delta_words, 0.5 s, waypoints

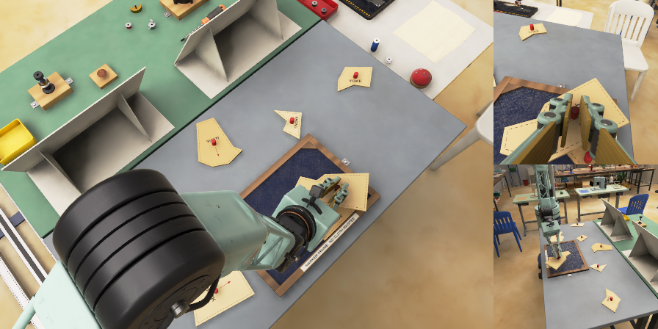R 208 1024 398, 52 61 59, 75 1 -66, 12. Base. Camera 1121, -3 91 42, 100 3 0

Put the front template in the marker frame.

R left 152 down 19 near 120 tipnear 1 cw 30 tipleft 1 close 12 B500500500
